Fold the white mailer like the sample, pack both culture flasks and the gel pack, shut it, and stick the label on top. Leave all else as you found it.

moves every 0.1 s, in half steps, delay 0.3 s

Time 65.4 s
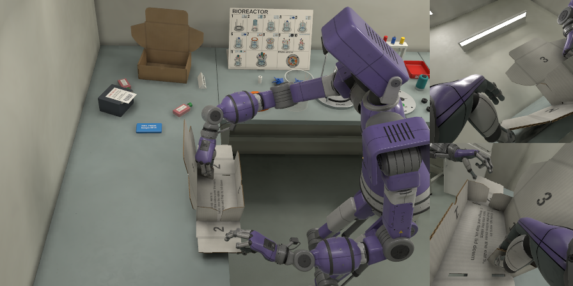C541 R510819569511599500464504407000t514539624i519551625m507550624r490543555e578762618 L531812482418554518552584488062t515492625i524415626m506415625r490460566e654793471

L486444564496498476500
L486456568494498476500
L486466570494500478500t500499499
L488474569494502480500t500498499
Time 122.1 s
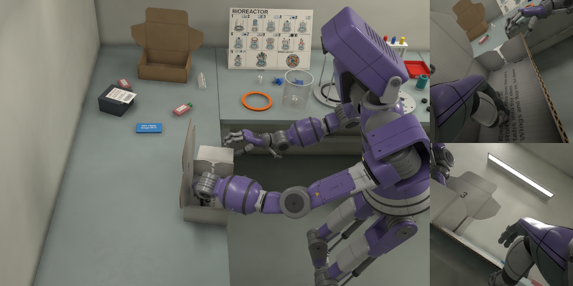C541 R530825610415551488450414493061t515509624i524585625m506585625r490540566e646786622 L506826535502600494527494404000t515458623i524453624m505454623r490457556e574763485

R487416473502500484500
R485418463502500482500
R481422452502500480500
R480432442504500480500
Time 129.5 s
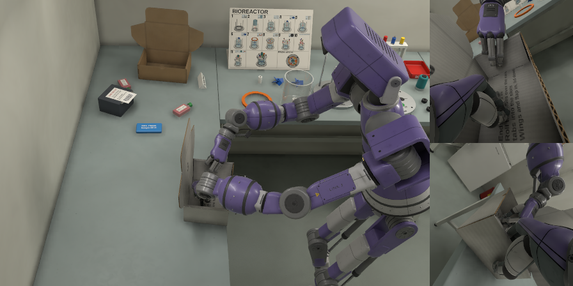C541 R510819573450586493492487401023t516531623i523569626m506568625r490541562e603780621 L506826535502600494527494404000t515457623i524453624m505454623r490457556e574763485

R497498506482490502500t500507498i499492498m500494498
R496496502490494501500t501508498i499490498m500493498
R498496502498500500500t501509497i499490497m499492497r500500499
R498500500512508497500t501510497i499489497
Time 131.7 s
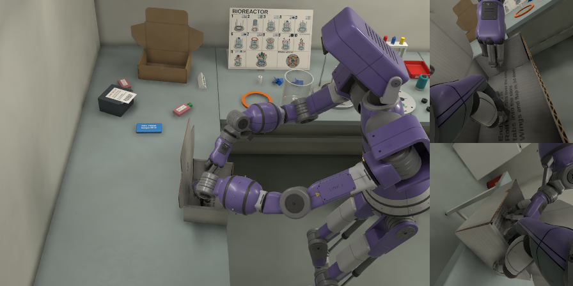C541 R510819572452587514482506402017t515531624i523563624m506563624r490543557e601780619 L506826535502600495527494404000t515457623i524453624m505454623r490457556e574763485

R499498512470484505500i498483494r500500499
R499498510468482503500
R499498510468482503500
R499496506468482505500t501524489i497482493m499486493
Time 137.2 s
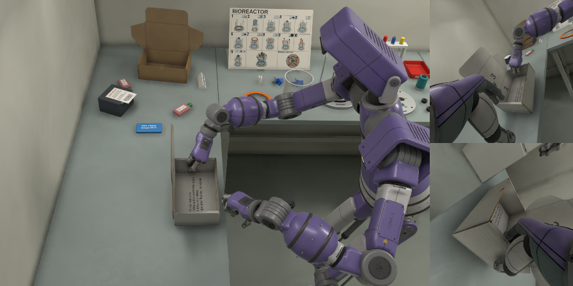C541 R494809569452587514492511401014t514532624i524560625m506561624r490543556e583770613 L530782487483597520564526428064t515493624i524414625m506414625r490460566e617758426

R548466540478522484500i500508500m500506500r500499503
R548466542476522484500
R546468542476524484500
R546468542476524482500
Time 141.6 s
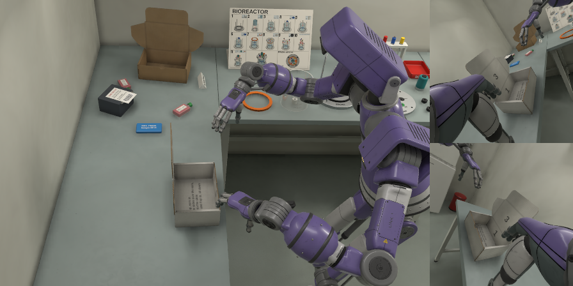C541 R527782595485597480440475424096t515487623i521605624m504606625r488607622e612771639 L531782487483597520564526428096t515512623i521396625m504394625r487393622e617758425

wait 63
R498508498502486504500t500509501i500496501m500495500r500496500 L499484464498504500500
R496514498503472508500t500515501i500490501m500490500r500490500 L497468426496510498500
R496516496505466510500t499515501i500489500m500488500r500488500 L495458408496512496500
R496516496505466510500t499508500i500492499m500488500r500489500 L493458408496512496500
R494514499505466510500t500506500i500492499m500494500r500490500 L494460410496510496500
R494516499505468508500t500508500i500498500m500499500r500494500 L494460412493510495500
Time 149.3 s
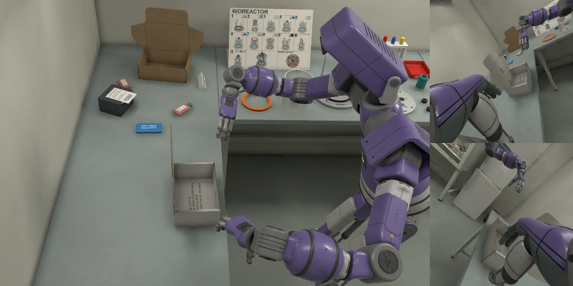C541 R524790594482596478498477403058t515513624i521584625m504588625r488587622e599768635 L529765448491598516552518417096t515512623i521396625m504394625r487393622e613744420

R500500500
hold
hold
B502499500
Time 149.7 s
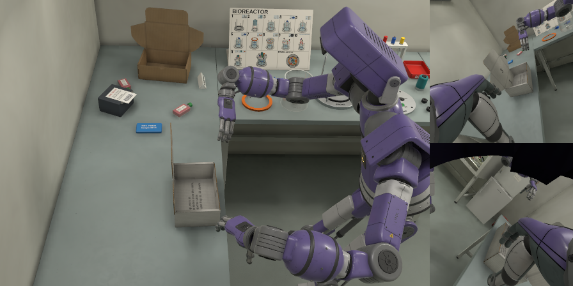C541 R523792594482596477513480403064t515508624i521586625m504586625r488587622e596766633 L529765448491598515552518417096t515512623i521396625m504394625r487393622e613744420

B507495500
B513489500
B519484499
B526479499
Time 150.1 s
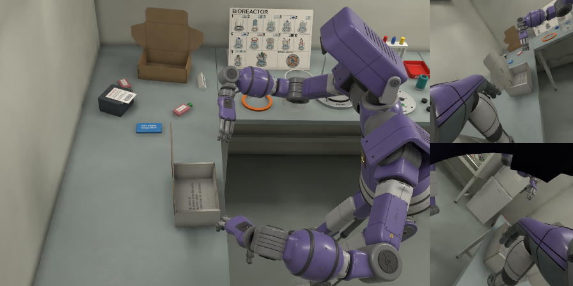C541 R523792594481596478513480403064t515508624i521586625m504586625r488587622e596766633 L529765448491598516552518417096t515512623i521396625m504394625r487393622e613744420

B532475499
B536471500
B540468499
B543465499
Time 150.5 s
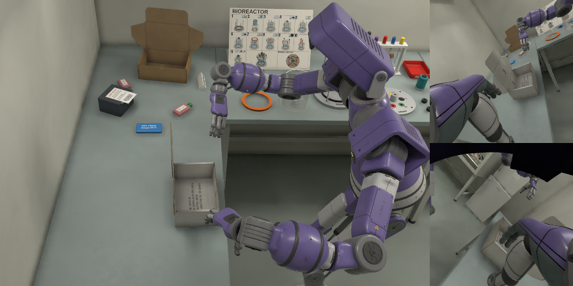C541 R514792601481596478513480403064t515508624i521586625m504586625r488587622e588766639 L519765456491598516552518417096t515512623i521396625m504394625r487393622e604744426

B545464499
B546464499
B546464499
B546463499
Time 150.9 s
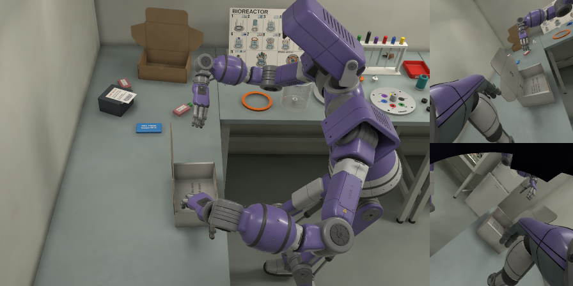C541 R493792617481596478513480403064t515508624i521586625m504586625r488587622e566766656 L498765472491598515552518417096t515512623i521396625m504394625r487393622e582744443

B544464499
B542466499
B538470499
B534473500
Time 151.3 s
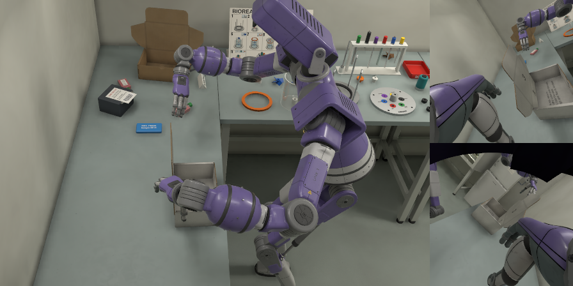C541 R476792631481596478512480403064t515508624i521586625m504586625r488587622e551766668 L480765485491598516552518416096t515512623i521396625m504394625r487393622e567744454

B528477500
B523482499
B517487499
B510492500
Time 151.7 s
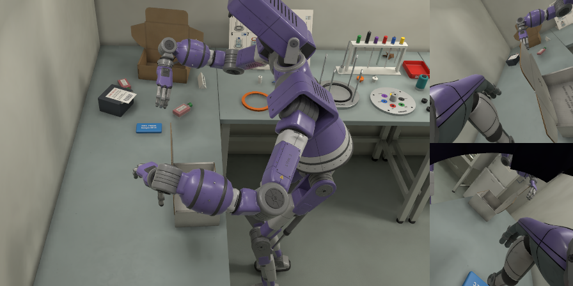C541 R459792643481596478512480403064t515508624i521586625m504586625r488587622e534766681 L464765498491598515552518416096t515512623i521396625m504394625r487393622e549744468

hold
hold
hold
hold
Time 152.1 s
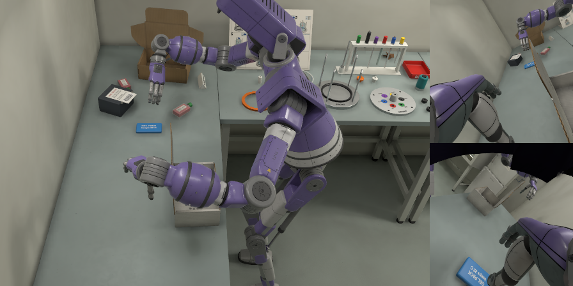C541 R453792648481596478512480403064t515508624i521586625m504586625r488587622e526766687 L457765503491598515552518416096t515512623i521396625m504394625r487393622e541744474

hold
hold
hold
hold
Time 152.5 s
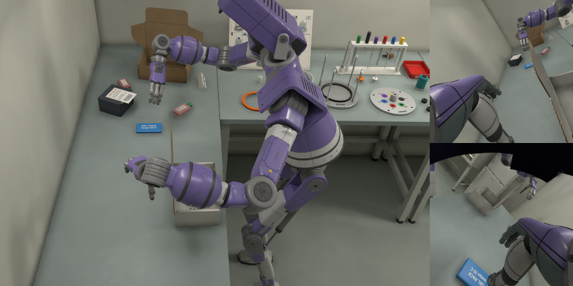C541 R454792648481596478512480403064t515508624i521586625m504586625r488587622e526766687 L458765503491598516552518416096t515512623i521396625m504394625r487393622e541744474

hold
R516510516502486504500
R534520535505472508500
R541526542505466510500
R541526542505466510500
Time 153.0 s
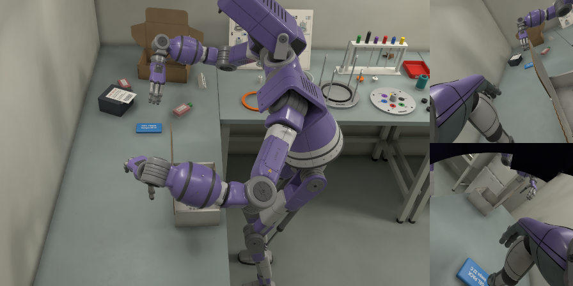C541 R454792648481596478513480403064t515508624i521586625m504586625r488587622e526766687 L458765503491598516552518416096t515512623i521396625m504394625r487393622e541744474

R540526540505466510500
R541526542505466510500
R541526542507466509500e519480528
R539526542507466509500e519474532
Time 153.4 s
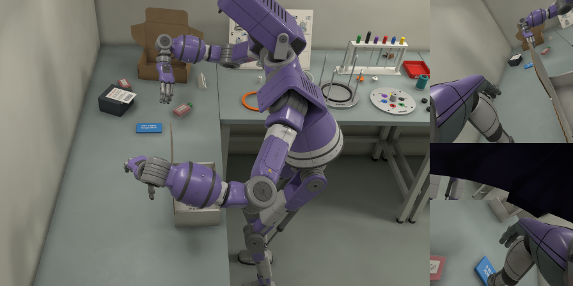C541 R462797657480595476537485408064t515508624i521586625m504586625r488587622e530765690 L458765503491598516552518416096t515512623i521396625m504394625r487393622e541744474

R539526542505466510500e520470534
R540526540505466510500e519474528
R538522540505466510500e520482522
R538522538505468508500
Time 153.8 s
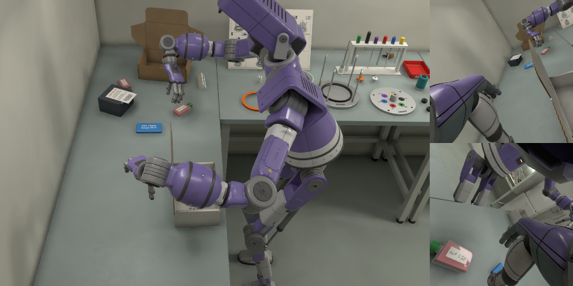C541 R471803666479594475560493421064t515508624i521586625m504586625r488587622e534762696 L458765503491598516552518416096t515512623i521396625m504394625r487393622e541744474

R523516524504480504500
R507504509
hold
hold
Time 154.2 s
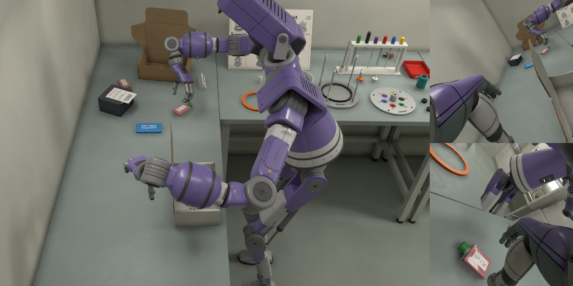C541 R479808674479594473577499437064t515508624i521586625m504586625r488587622e538758701 L458765503491598516552518416096t515512623i521396625m504394625r487393622e541744474

hold
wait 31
R502532498500504502500
R504562498500508502500
R504570498500506500500
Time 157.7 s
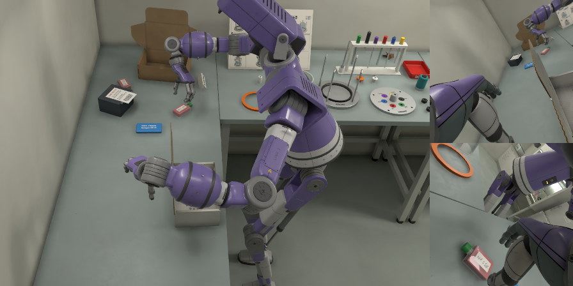C541 R479808675479594474578500437064t515508624i521586625m504586625r488587622e539758701 L458765503491598516552518416096t515512623i521396625m504394625r487393622e541744474

R502564500
R502548500
R500530500
R500514500
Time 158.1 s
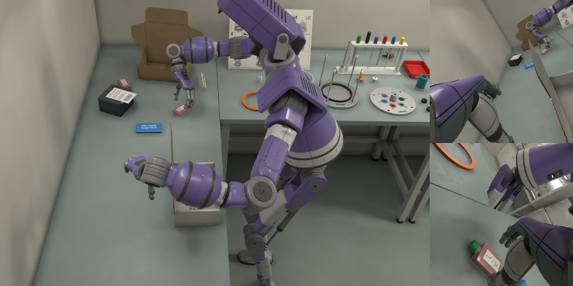C541 R479818674478594474576500435064t515508624i521586625m504586625r488587622e540761700 L458765503491598516552518416096t515512623i521396625m504394625r487393622e541744474

hold
hold
Rt500503500i500497500m500497500r500497500
Rt500509500i500491500m500492500r500492500
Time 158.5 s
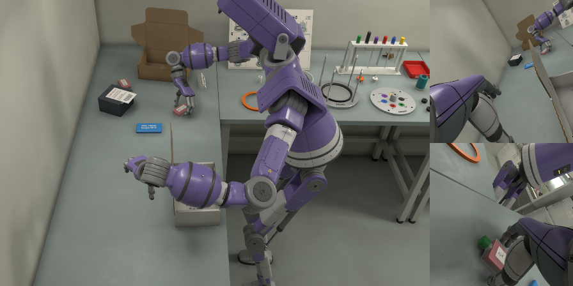C541 R479826674478594474576500435064t515508624i521586625m504586625r488587622e539764697 L458765503491598516552518416096t515512623i521396625m504394625r487393622e541744474

Rt500512500i500488500m500488500r500488500
Rt500504500i500498500m500499500r500494500
Ri500499500m500499500r500499500
Rt500499500m500499500r500496500
Rt500505500i500495500m500496500r500497500
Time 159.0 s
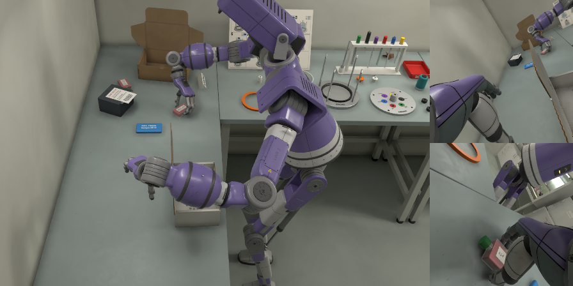C541 R479826674478594475576500435048t515515624i521578625m504579625r488579622e539764697 L458765503491598516552518416096t515512623i521396625m504394625r487393622e541744474

Rt500502500i500498500m500498500r500498500
Rr500497500
Rt500506499i500497499m500499499
Rt501512498i500494499m500497499
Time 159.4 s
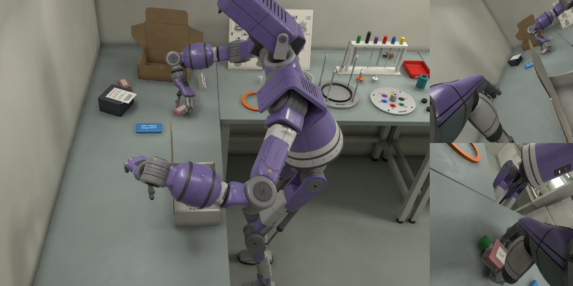C541 R479826674478594475576500435045t515516624i521576625m504576625r488575622e539764697 L458765503491598516552518416096t515512623i521396625m504394625r487393622e541744474

Rt501513498i500494499r500498499
Rt500513498i500493499m500496500r500497499
Ri500492499
Rr500498500
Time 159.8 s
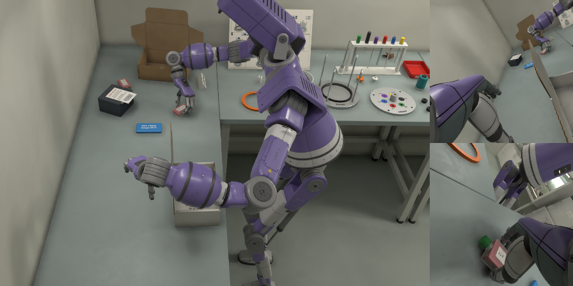C541 R479826674478594475576500435043t515518624i521575625m504575625r488574622e539764697 L458765503491598516552518416096t515512623i521396625m504394625r487393622e541744474

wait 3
R500498500t500512498i500494499
R500488500t500511498
R500474500m500497499
R500452500
R500432500
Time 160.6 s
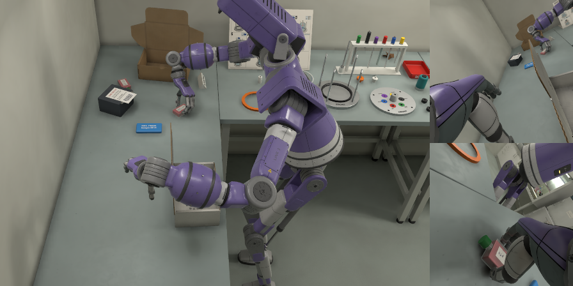C541 R479826674478594475576500435042t515518624i521575625m504575625r487574622e539764697 L458765503491598516552518416096t515512623i521396625m504394625r487393622e541744474

R500420500
R500422500
R500452500
hold
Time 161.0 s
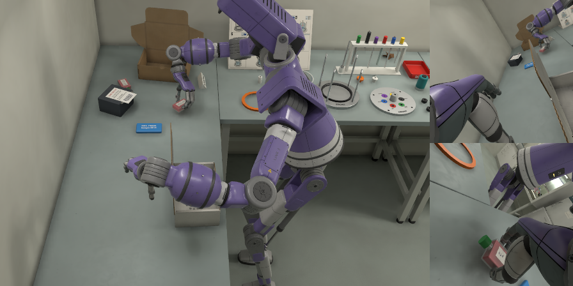C541 R479816674477594475576501435042t515518624i521575625m504575625r487574622e540761700 L458765503491598516552518416096t515512623i521396625m504394625r487393622e541744474

hold
hold
hold
hold
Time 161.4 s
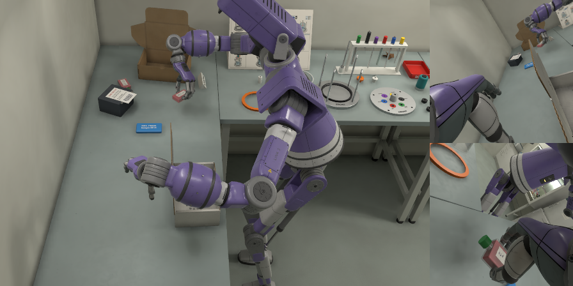C541 R479806674477594475576501434042t515518624i521575625m504575625r487574622e541757703 L458765503491598516552518416096t515512623i521396625m504394625r487393622e541744474

hold
Rt499512498
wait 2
R516496456502506500500
R529492413504510500500
R537490394506510497500
R537490392504512498500
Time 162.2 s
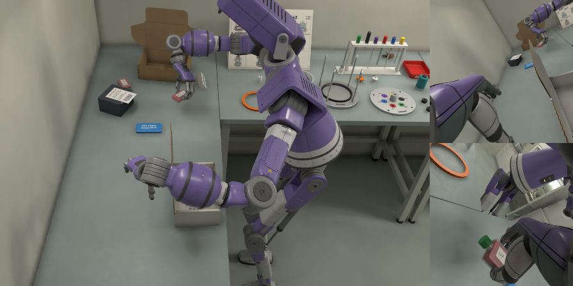C541 R479806674478594475576500435042t515518624i521575625m504575625r487574622e541757703 L458765503491598516552518416096t515512623i521396625m504394625r487393622e541744474

R537492392504512500500e509514493
R537492392504510500500
R537492394504510500500
R537492390506512497500
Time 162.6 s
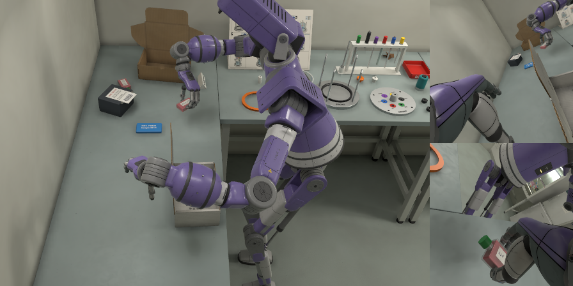C541 R486804654477595480570502429042t515518624i521575625m504575625r487574622e545760702 L458765503491598516552518416096t515512623i521396625m504394625r487393622e541744474

R535490392506512497500
R535490394504510500500
R535492396504510500500
R537492392504512500500
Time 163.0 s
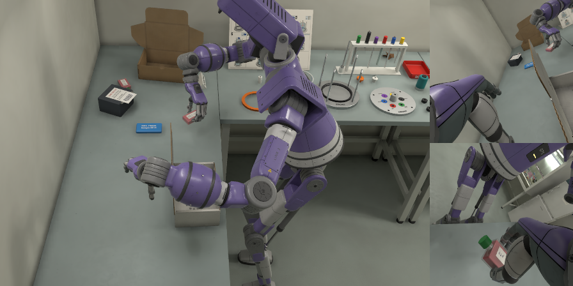C541 R494803631476596487564506423042t515518624i521575625m504575625r487574622e544765698 L458765503491598515552518416096t515512623i521396625m504394625r487393622e541744474

R535492394506512497500
R535492394506510497500e466546409
R535490396504510500500
R535490396504510500500
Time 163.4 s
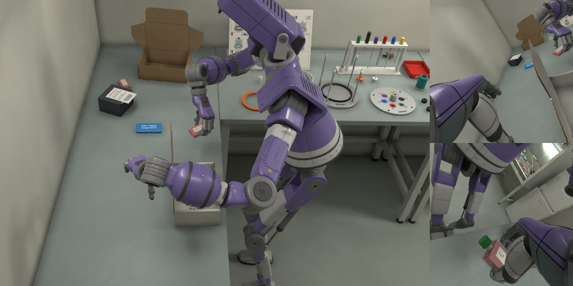C541 R502801609475597493558509419042t515518624i521575625m504575625r487574622e537774686 L458765503491598515552518416096t515512623i521396625m504394625r487393622e541744474

R535492396506512499500
R533492394504512500500
R523492395502514500500e463500411
R510492400498516500500e448480427
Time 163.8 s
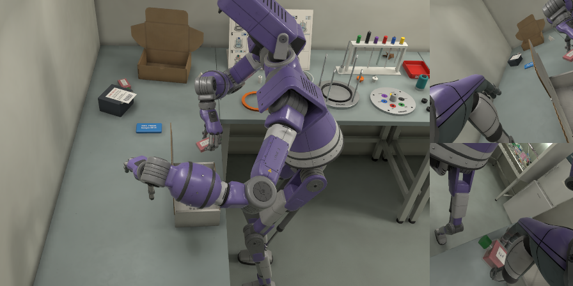C541 R509799587476597499551512415042t515518624i521575625m504575625r487574622e530783666 L458765503491598515552518416096t515512623i521396625m504394625r487393622e541744474

R494492404494520503500e461480432
R478492408490522505500
R460492408487528507500
R447494415485530510500
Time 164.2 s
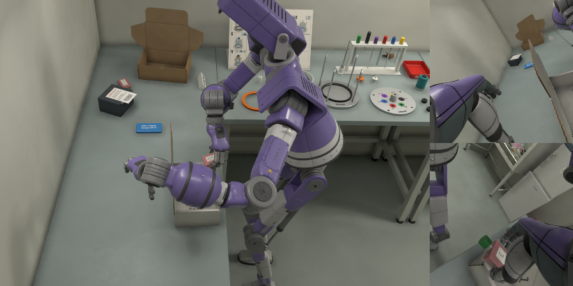C541 R514798564476597504542514410042t515518624i521575625m504575625r487574622e522783646 L458765503491598515552518416096t515512623i521396625m504394625r487393622e541744474

R441498420483530510500e482480460
R442506426483530510500e463466474
R454534446487522509500e467470493
R471564469492514505500t500511498i499494499r501497499e479484508
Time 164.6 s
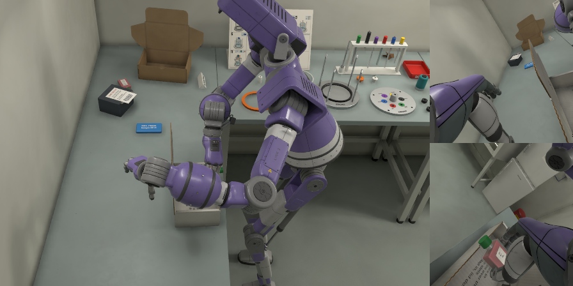C541 R507796545472596502523509403042t515518624i521575625m504575625r487574622e519781631 L458765503491598515552518416096t515512623i521396625m504394625r487393622e541744474

R485588488494506503500e494498519
R492600499e512514519
R498592504498500500500e524522514
R500580504t500512498r500498500e523522508
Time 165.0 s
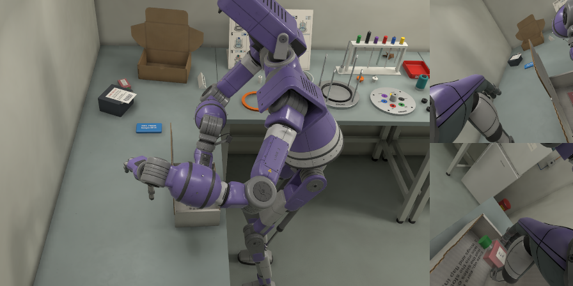C541 R498803532466594499506501400042t515518624i521575625m504575625r488574622e513775628 L458765503491598515552518416096t515512623i521396625m504394625r487393622e541744474

R500550502
R498524502
hold
R500502502t500509499i500495500
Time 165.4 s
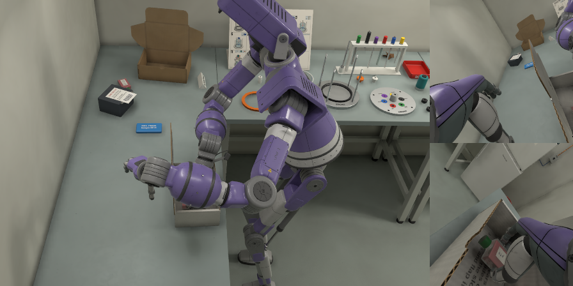C541 R497822531466594498505500400042t515518624i520575625m504575625r488573622e517779630 L458765503491598515552518416096t515512623i521396625m504394625r487393622e541744474

Rt500503500i500498500m500499500r500499500
Rt500499500i500501500m500501500r500501500
Rt500499500m500502500r500502500
Rt500499500i500502500m500502500r500503500
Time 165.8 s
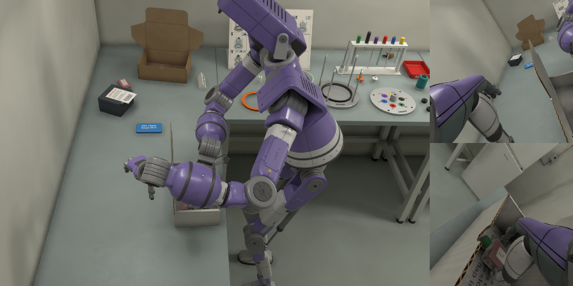C541 R497825532466594498505500400042t515518624i520575625m504575625r488573622e517780630 L458765503491598516552518416096t515512623i521396625m504394625r487393622e541744474

Rt500498500i500503500m500503500r500503500
Rt500495500i500506500m500506500r500507500
Rt500492500i500508500m500509500r500511500
Ri500507500
hold
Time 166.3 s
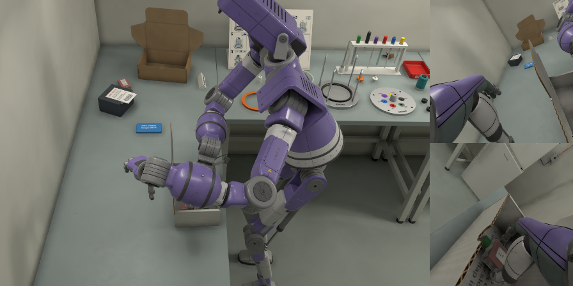C541 R497825532466594498505500400047t515515624i521577625m504577625r488576622e518780630 L458765503491598516552518416096t515512623i521396625m504394625r487393622e541744474

hold
hold
hold
hold
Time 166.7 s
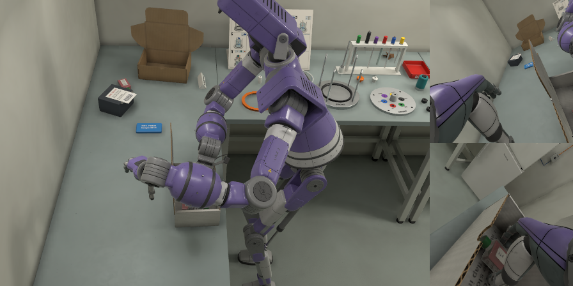C541 R497825532466594498505500400063t515508624i521586625m504586625r488587622e517780630 L458765503491598516552518416096t515512623i521396625m504394625r487393622e541744474

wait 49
R500462500 L501500468
R500422500 L501500436
R500408498 L502498421
R500414500 L502500421
R497420508 L500500422
R496430523502498500500 L501500428
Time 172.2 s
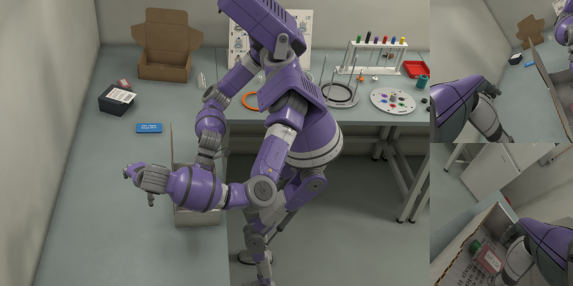C541 R497814532466594498505500400063t515508624i521586625m504586625r488587622e515778630 L458765494491598516552518416096t515512623i521396625m504394625r487393622e541743473

R491450551502494500500 L499500456
R488466580500492500500
R486480596500490500500
R484484602500490500500
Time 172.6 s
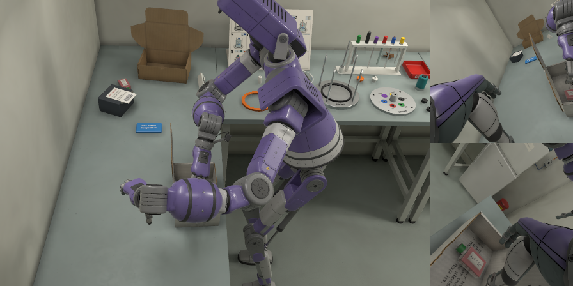C541 R497798535466594498507500400063t515508624i521586625m504586625r488587622e510773630 L458765478491598516552519416096t515512623i521396625m504394625r487393622e538740474

R485486604502490500500 L502500500
R485486606502488500500e505468610
R485486606502488500500
R483488606502490500500
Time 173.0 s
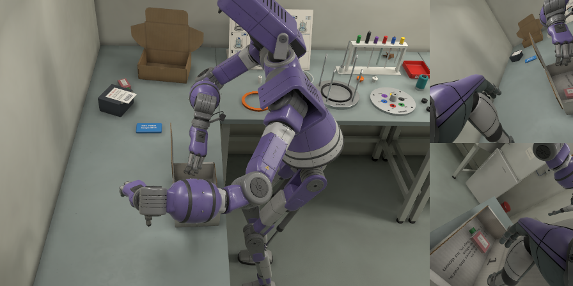C541 R493793555466594495514500401063t515508624i521586625m504586625r488587622e508771649 L458765478491598516552518416096t515512623i521396625m504394625r487393622e537740474

R485488604502490498500
R485486604500490500500
R483486604500490500500
R481488607502490500500
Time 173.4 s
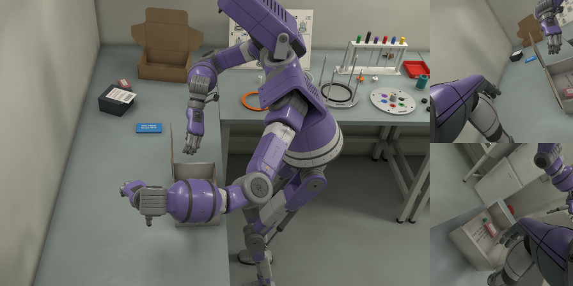C541 R490790578466594493522501402063t515508624i521586625m504586625r488587622e511764672 L458765478491598516552518416096t515512623i521396625m504394625r487393622e537740474

R478488601
R472488599500502500500
R464488596500510500500
R456488595502516500500
